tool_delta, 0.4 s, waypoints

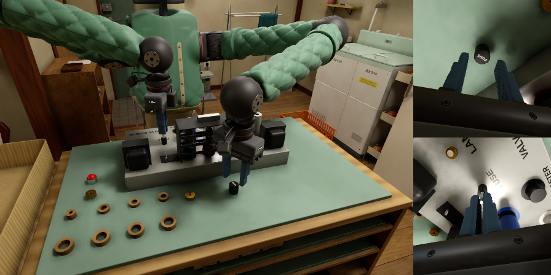R -125 357 643, 0 100 -1, 16 1 99, 5. L 71 407 492, 0 100 0, -78 0 63, 38. Base. Camera 470, 0 51 86, 100 0 0

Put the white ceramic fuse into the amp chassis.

R500500509500500500496 L500500500 B500500500
